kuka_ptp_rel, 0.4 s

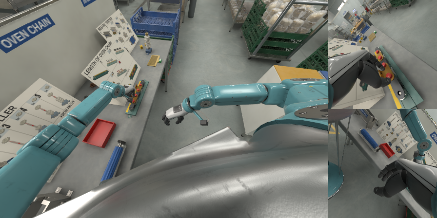R joints 36 65 -68 131 55 -45 -3, 300 -166 126, 0 0 -100, 41 91 0, 30, tips 15 24 124, 24 69 126, 6 69 125. L joints 57 2 -67 49 43 -44 10, 582 -12 72, 0 0 -100, -82 58 0, 16, tips 15 -25 124, 15 -68 125, 6 -43 75. Torso joints 420. Base. Camera 98 -27 642, 49 -21 -85, -40 -92 0

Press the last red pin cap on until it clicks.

R: PTP_REL {A1 -0.01, A2 -0.03, A3 0.00, A4 0.03, A5 -0.07, A6 -0.05, A7 0.06}
R: GRIP(30.0)
L: PTP_REL {A1 -0.94, A2 -0.95, A3 0.01, A4 -2.91, A5 0.21, A6 2.34, A7 -1.51}
L: GRIP(5.8)
L: SET_thumb({thumb_x 0.0, thumb_y -4.7, thumb_z -0.2})
L: SET_index({index_x 0.0, index_y 5.6, index_z -0.3})
